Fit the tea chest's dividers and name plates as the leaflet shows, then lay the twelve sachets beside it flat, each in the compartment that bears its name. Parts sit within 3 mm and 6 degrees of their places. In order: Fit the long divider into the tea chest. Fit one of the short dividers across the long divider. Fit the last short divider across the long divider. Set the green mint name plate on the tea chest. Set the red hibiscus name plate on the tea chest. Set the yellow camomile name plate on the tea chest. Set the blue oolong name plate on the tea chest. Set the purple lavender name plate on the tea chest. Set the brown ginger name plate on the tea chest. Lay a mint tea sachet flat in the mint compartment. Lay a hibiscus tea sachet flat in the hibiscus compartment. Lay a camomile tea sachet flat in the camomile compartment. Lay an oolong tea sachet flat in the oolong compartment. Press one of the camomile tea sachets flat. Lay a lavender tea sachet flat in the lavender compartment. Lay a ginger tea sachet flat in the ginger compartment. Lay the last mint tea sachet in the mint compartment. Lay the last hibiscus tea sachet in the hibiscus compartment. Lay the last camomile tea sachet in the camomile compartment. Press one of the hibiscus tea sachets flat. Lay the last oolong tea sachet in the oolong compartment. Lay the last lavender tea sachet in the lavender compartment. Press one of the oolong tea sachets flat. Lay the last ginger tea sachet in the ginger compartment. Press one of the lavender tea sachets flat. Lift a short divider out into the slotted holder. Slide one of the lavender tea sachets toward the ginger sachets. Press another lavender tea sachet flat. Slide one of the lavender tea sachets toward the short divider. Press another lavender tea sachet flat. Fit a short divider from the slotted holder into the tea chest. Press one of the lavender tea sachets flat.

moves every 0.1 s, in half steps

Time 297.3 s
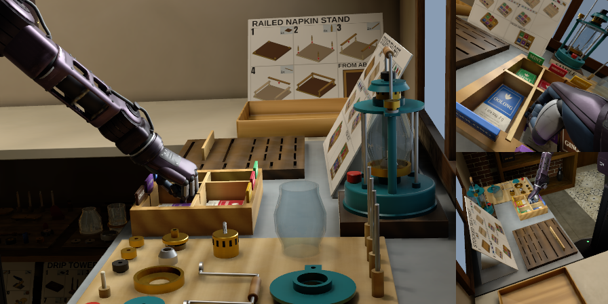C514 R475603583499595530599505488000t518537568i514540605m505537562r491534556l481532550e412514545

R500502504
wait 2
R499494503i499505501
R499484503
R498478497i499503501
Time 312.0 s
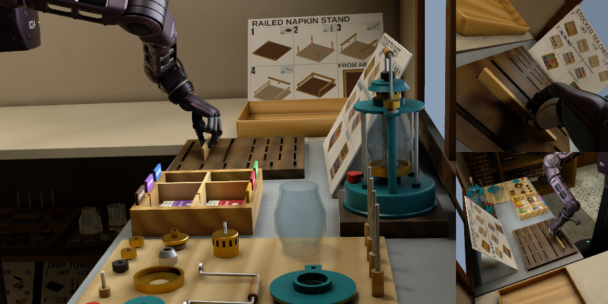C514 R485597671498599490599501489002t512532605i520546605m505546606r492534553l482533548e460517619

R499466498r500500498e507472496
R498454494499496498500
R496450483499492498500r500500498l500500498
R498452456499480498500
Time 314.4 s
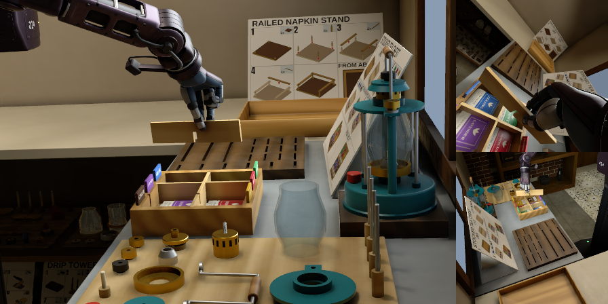C514 R487567581515599496533498594002t513531605i520546605m505545605r492536547l482535543e417498545

R501504413499458498500
R502530425499464498500
R501558450499474498500
R500570474t500511497i498495498
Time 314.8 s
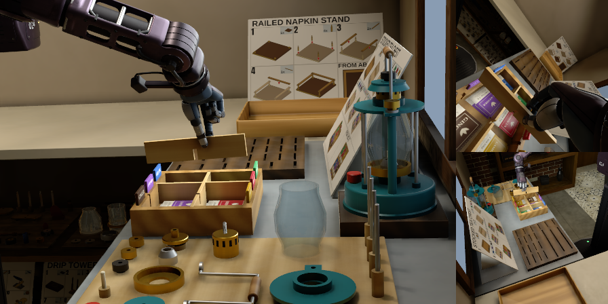C514 R488574568516599500513498599002t513531605i520546605m505545605r492536547l482535543e420502547

R498568494
R498552501
R498528501
hold
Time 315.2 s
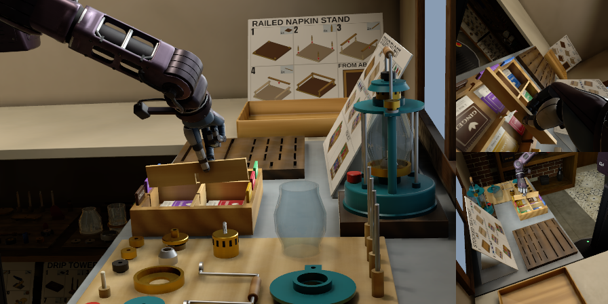C514 R488583568516599500512498599002t512531605i519546605m505545605r492536547l482535543e423508549

R498500501
hold
R498498501499498498500
R499502503496494500500e510494505
R498506504491488501500
R499508506491488501500
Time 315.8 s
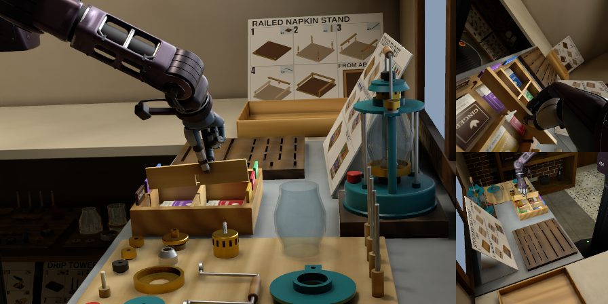C514 R488583568516599498509501600002t512531605i519546605m505545605r492536547l482535543e424507550

R498510504
R499508503
R498506501
R497504499
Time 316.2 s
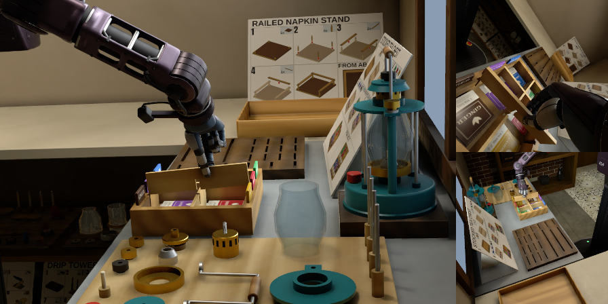C514 R488585568516599496505503600002t512531605i519546605m505545605r492536547l482535543e425508550

R496504498
R498504497
R498504497
R497506499t499511496
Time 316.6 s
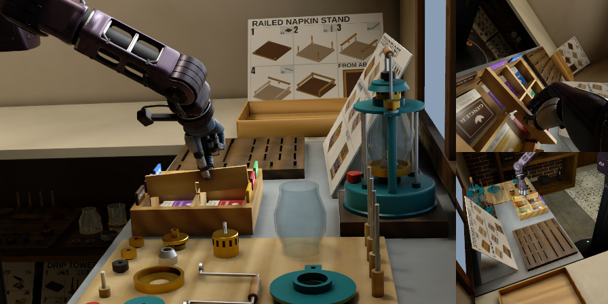C514 R487586567516599496506503600002t512531605i519546605m505545605r492536547l482535543e425508551

R496506505498500501500
R495506508499500503500
R497506507500500507500
R499506503
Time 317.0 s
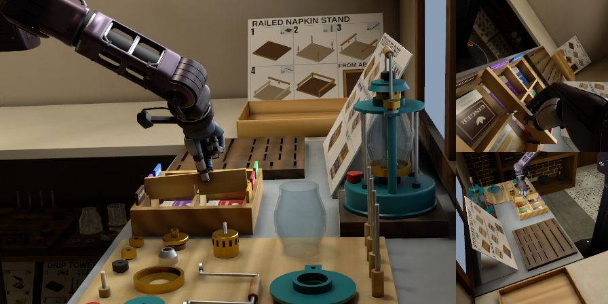C514 R487588567515599496506503600002t512531605i519546605m505545605r492536547l482535543e426509551

R500504500500500504500
R499502498499500503500
R499502498
R500504500500500504500
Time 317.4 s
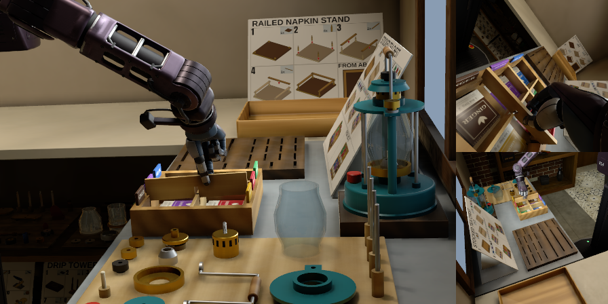C514 R487589567512599496505503600002t512531605i519546605m505545605r492536547l482535543e427510552

R504504502502500506500
hold
hold
R499500503
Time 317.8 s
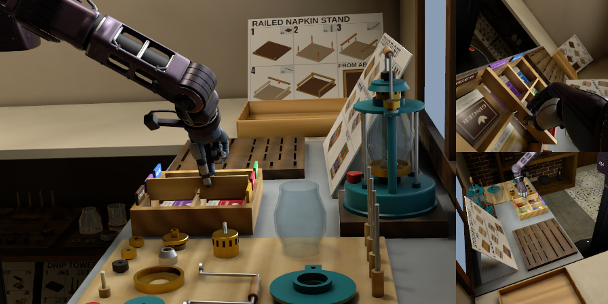C514 R488589567509600497505503600002t512531605i519546605m505545605r492536547l482535543e429511554

hold
hold
hold
hold
R497496502
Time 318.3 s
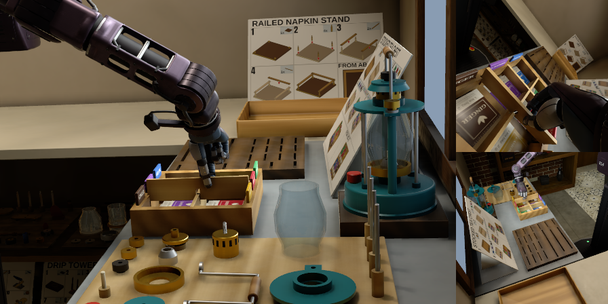C514 R488590567509600497505503600002t512531605i519546605m505545605r492536547l482535543e430511554

hold
hold
hold
R500506500501500502500
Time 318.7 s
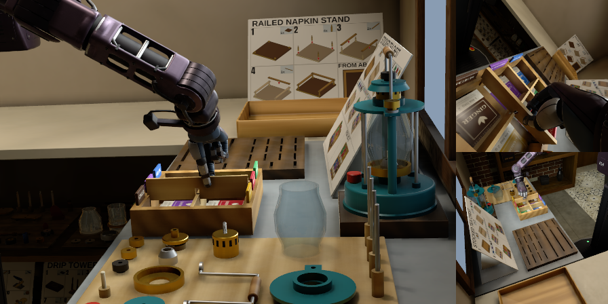C514 R488589567509600497505503600002t512531605i519546605m505545605r492536547l482535543e429511554

R500512500
R500514500e503520508
R498510501e499518503
R498506501e497516502
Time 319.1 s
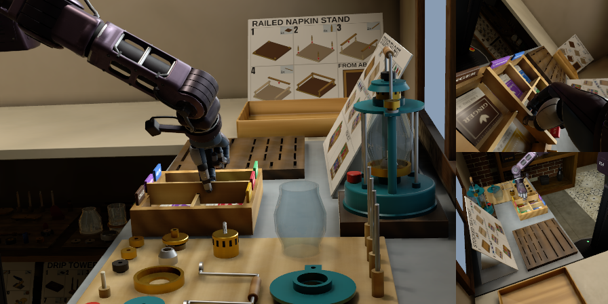C514 R488592567508600498505502600002t512531605i519546605m505545605r492536547l482535543e430514555

hold
R497500502
R494502502
R496502505
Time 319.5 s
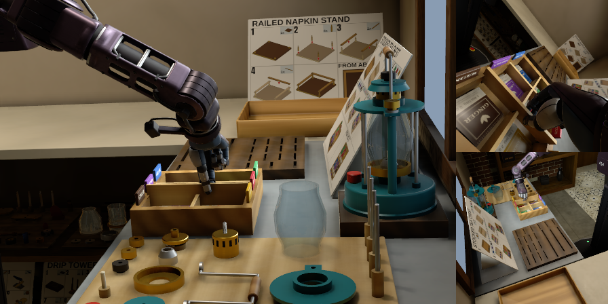C514 R487593567508600498505502600002t512531605i519546605m505545605r492536547l482535543e430515555

R500500507
R500500504
R501502502
R500502500
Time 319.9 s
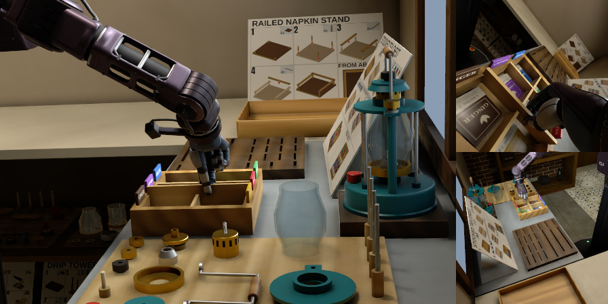C514 R488593567508600497505502600002t512531605i519546605m505545605r492536547l482535543e430515555

hold
hold
hold
R497506502
R497514502t500508498i500497499
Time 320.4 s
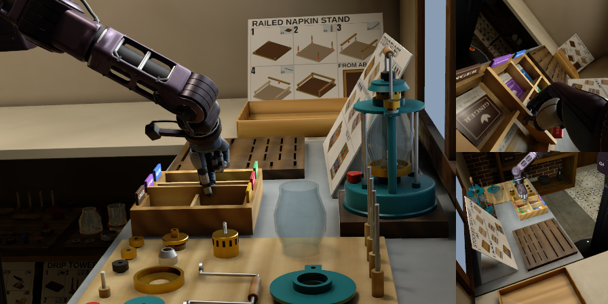C514 R488594567508600497505502600002t512531605i519546605m505545605r492536547l482535543e430516555

R498520504t500503499i500499499m500498499
R499518503t500499500i500501500m500501500
Rt500497500i500503500m500504500
Rt500495500i500505500m500505500
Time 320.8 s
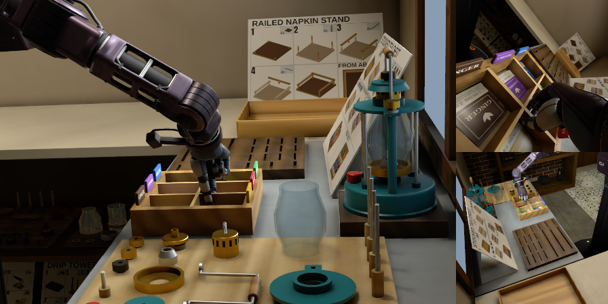C514 R488597567508600497505502600006t512529605i519548605m505547605r492536547l482535543e431518557

R497498502t500492499i500510500m500509500r500500503l500499503
Rt500495499i500510500m500507500r500499503
R497494502i500509500m500504500r500498506l501498505
R497490502t501503500i501501501m501500500r500498507l501499505
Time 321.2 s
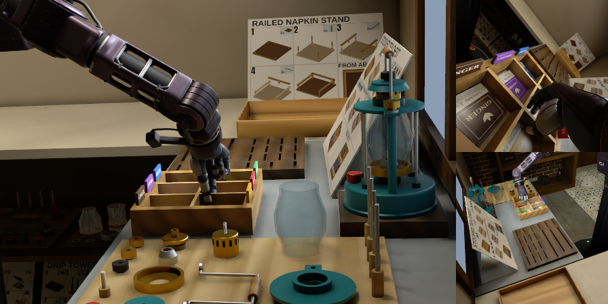C514 R488597567508600498505502600021t512523604i519558605m505555605r492534552l482533547e431518557

R497484502t501508499i500497500m500497499r500499504
R498476501t501509498i500495499m500496498r500501500l500501500
R498470501t501509498i500495499m500496499r500500497l500500498
R498470504500504500500m500497499
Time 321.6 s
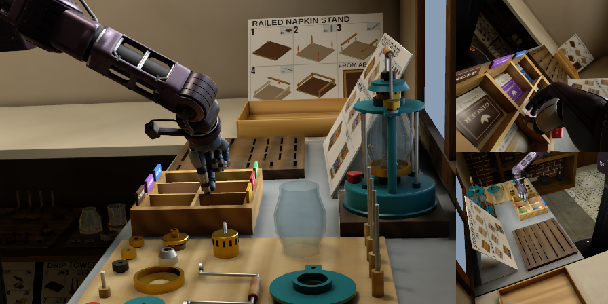C514 R487592567508600497505502600006t513533603i520553604m505551604r492534553l482533548e429516555

R493474507497516499500t499497502i500498501m500499502r500500502l500499502
R489478509493530497500i500498501m500500501
R486482511491538497500t499497501i500501500l500500502
R484486513491542497500t500499500i500498500
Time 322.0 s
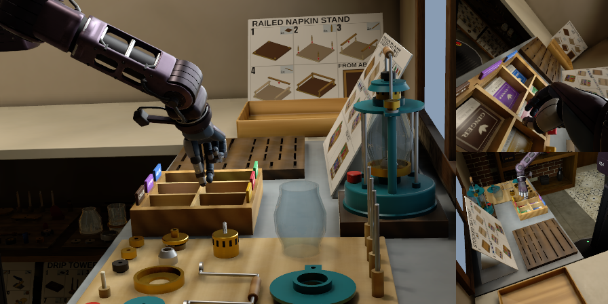C514 R486589568509599491524506597009t512530604i520551605m505550605r492534555l482533550e423511550

R485490514493542497500
R487494513492542498500t500499500e472472482
R486496511491542497500
R486496511491542497500
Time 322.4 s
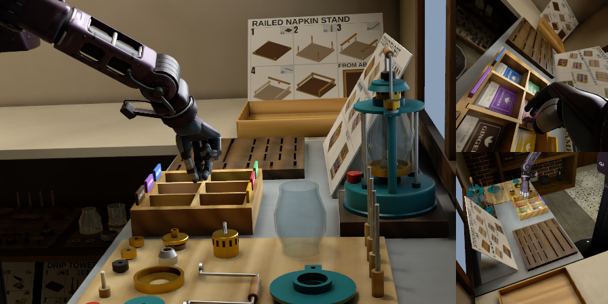C514 R483588570507598483550511586008t512529604i520550605m505550605r492534555l482533550e417505546

R485496514492542495500
R485496514492542498500e483486492
R485498514492542498500e481500493
R487498513492544498500
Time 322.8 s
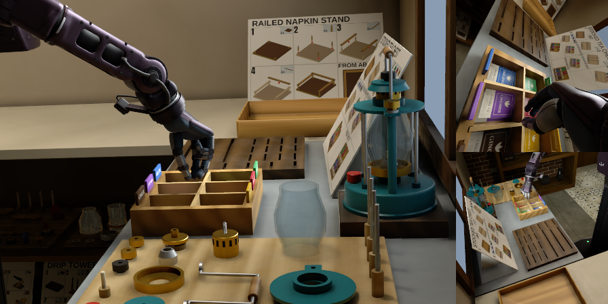C514 R480587572503597476571514569008t512529604i520550605m505550605r492534555l482533550e414503544

R486500511491544497500
R489498512491544497500
R488500510491542497500
R489498512492542495500
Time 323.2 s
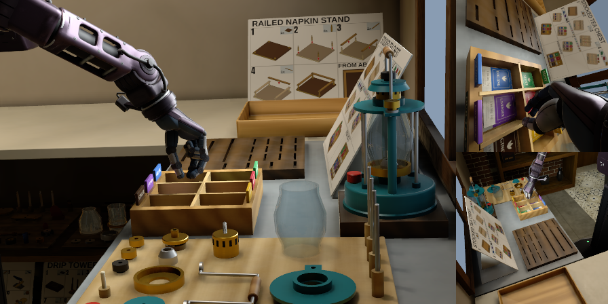C514 R478587573498596471586516549008t512529604i520550605m505550605r492534555l482533550e412505544

R489500512492544495500
R489500512491544497500
R489502512491542497500
R489502512491542497500
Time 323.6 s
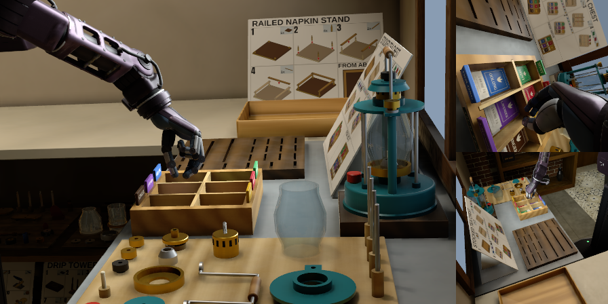C514 R476588575492594467597515519008t512529604i520550605m505550605r492534555l482533550e414507545

R489502512491542497500
R489504512491542497500
R488506510492542498500e535508518
R488510510492540498500
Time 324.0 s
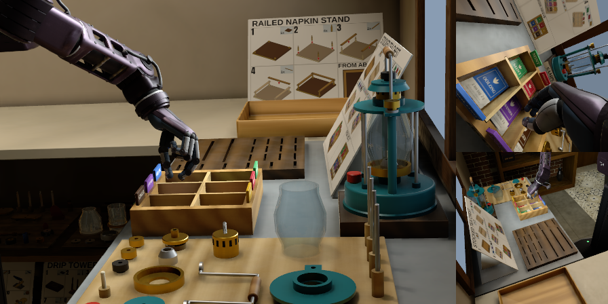C514 R473588577485592465599514494008t512529604i520550605m505550605r492534555l482533550e419510548

R491524508493532497500
R493542507494522499500
R494550506496516500500
R496548505497512499500
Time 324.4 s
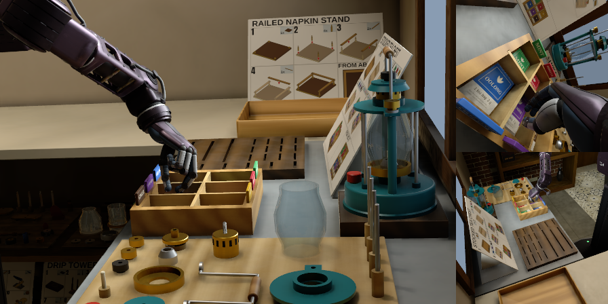C514 R472596578479591465596512476008t512529604i520550605m505550605r492534555l482533550e425514552

R498530504
hold
R498502501
hold
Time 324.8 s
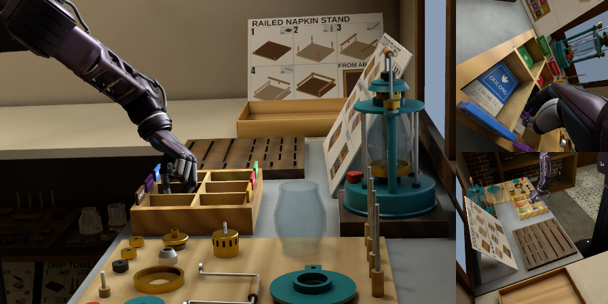C514 R472599578479591465596512474008t512529604i520550605m505550605r492534555l482533550e426517553

hold
R498504501
R500510500498502501500
R498510501
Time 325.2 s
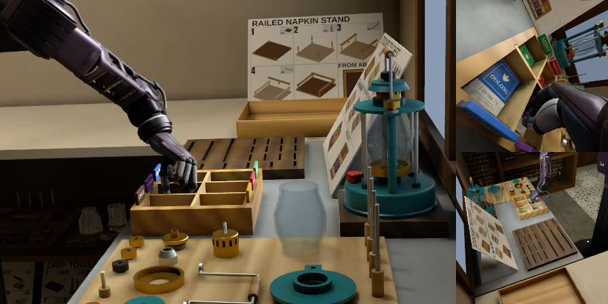C514 R472600578479591465596512473008t512529604i519549605m505550605r492534555l482533550e427517554

hold
R496504500
R493504497
R492504495
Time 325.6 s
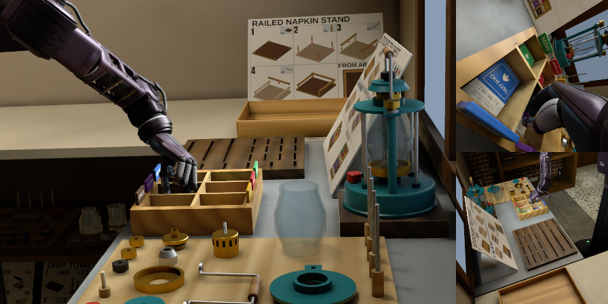C514 R471600577479591464596512473007t512529604i519547605m505550605r492534555l482533550e427518554

R492504495i501503501
R492502495
R492502495i502504501
hold
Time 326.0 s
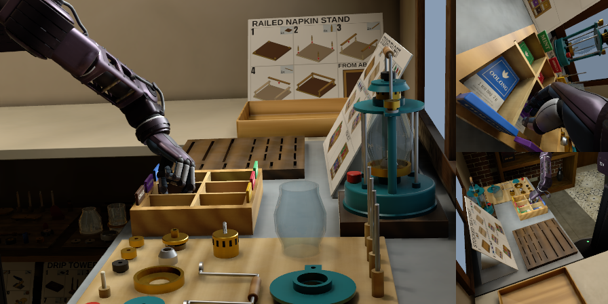C514 R471600576479591465596512473008t512529604i520548605m505550605r492534555l482533550e426517553

R494502499i501504501
R496494500
R497484502i501504502
R498470501
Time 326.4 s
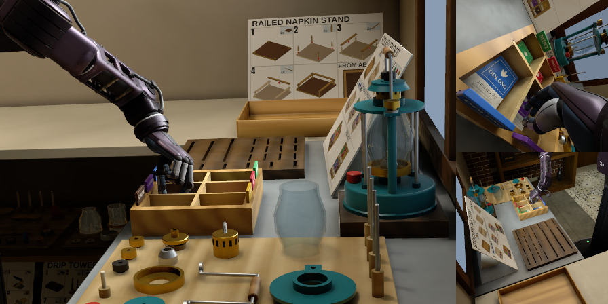C514 R470598576478591465596512473010t512529604i521552606m505550605r492534555l482533550e425517552

R499460503i499499500
R499454503i499497499e492472488
R499458503
R498472501
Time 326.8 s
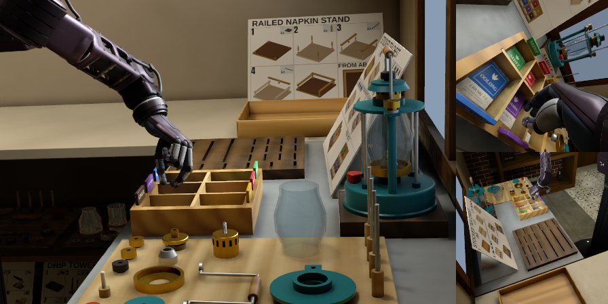C514 R470591576479591465596512473008t512529604i520550606m505550605r492534555l482533550e424512550

R498488501
hold
hold
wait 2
R498484501t500497500i500503500m500502500
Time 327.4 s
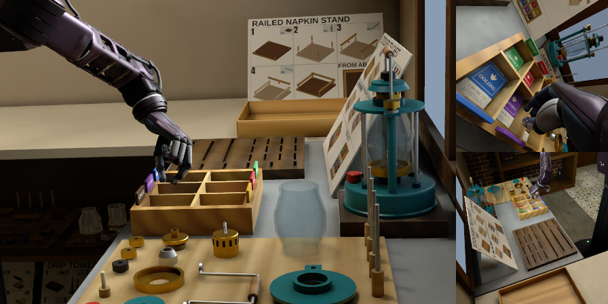C514 R470590576478591464596512473008t512529604i520550606m505550605r492534555l482533550e423512550

R497466502502498499500t500494500i500505500m500505500
R490452499507498496500t500495500
R482448495512496492500t500495500i500505500m500505500
R471444488523492488500
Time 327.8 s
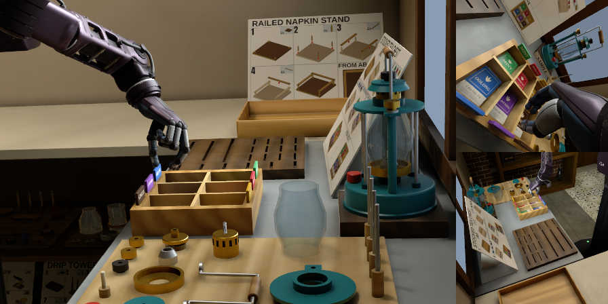C514 R468581576482593469596510475020t512523604i520555605m505556605r492534555l482533550e418508547

R460442483530490483500t500496500i500505500m500504500
R452444481536488482500i500503500
R450448482536488482500t500496500i500503500m500504500
R457454485534488483500i500502500
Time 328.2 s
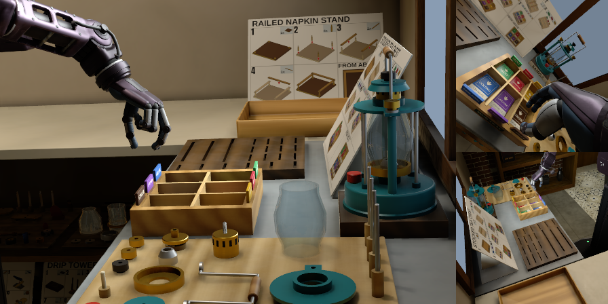C514 R460571573495599490599504485028t512519604i520560605m505560605r492534555l482533550e395502539

R465462489526492485500
R480476494518496491500
R492490498507498496500
hold
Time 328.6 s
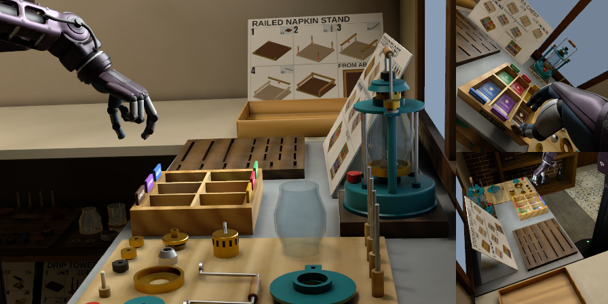C514 R457567572501600500599499488030t512518604i520561606m505561605r492534555l482533550e381499539

hold
R501500502
hold
hold
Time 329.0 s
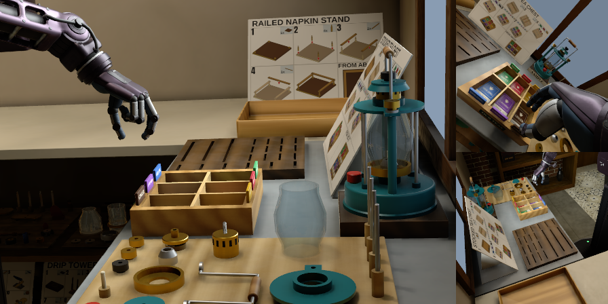C514 R457567571501600500599499488030t512518604i520561606m505561605r492534555l482533550e381499539

hold
hold
hold
hold
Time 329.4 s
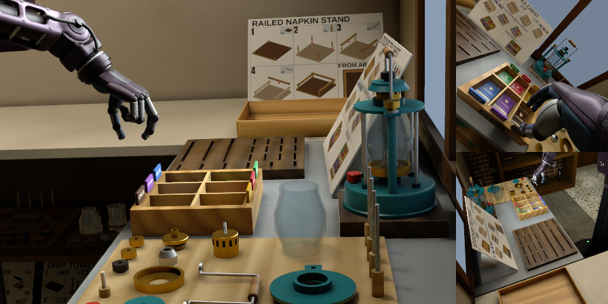C514 R457567571501600500599499488030t512518604i520561606m505561605r492534555l482533550e381499539

done
